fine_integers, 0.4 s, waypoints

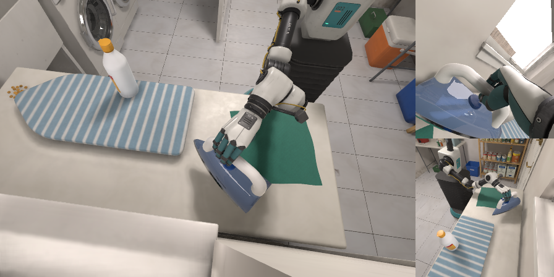R 754 -383 205, 44 -24 -87, 76 -42 50, 6, tips 16 36 122, 17 57 124, 4 55 123, -12 56 121, -28 60 109. Camera 943 -436 709, -44 -3 -90, -13 99 3
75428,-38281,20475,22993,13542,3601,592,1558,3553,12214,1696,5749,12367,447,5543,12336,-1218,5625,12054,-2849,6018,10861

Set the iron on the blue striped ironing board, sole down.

66533,-50981,20832,25114,8066,2078,23,1459,6653,10715,2008,3603,11395,473,5252,12207,-1183,5430,11966,-2855,5632,10763
